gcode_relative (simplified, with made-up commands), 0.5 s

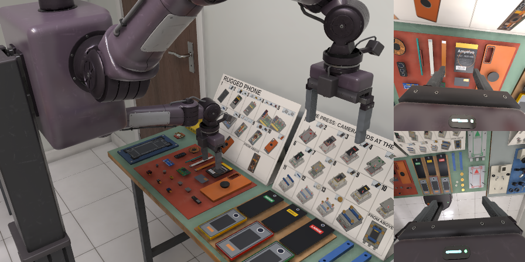R 426 -447 452, 0 0 -100, 0 -100 0, 110. L 519 119 56, 2 1 -100, 1 -100 -1, 68. Base. Camera -194 -896 838, 48 74 -47, 82 -57 -6

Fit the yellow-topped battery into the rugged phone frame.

T1 G91 G1 X0.0 Y0.1 Z0.1
T2 G91 G1 X20.5 Y-12.2 Z-10.7 A-0.2 B1.2 C0.0 S68.5
